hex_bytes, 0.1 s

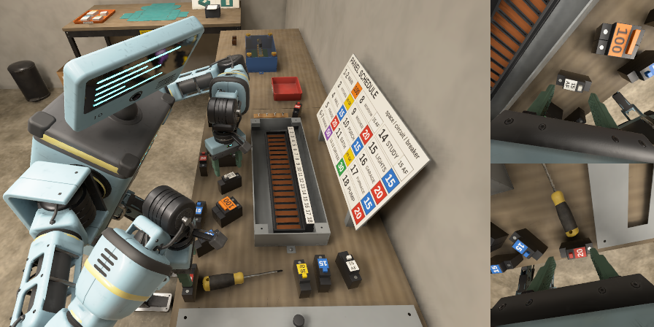R -144 609 316, 0 100 1, 2 1 -100, 65. L -69 612 643, 0 100 2, -86 0 -51, 65. Base. Camera 1565, -2 68 73, 100 2 0

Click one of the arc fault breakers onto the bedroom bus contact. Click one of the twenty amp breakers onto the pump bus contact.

80080080080080080068180080080080080080068E8177F77F0
